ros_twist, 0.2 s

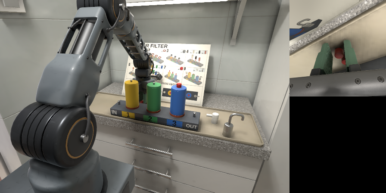R 553 12 24, 0 0 -100, -35 -94 0, 25. Camera -133 -261 364, 85 33 -40, 36 -93 -2

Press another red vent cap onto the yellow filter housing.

twist: {linear: {x: 0.004, y: -0.001, z: -0.010}, angular: {x: 0.00, y: 0.00, z: 0.00}}
gripper: {position: 0.025}
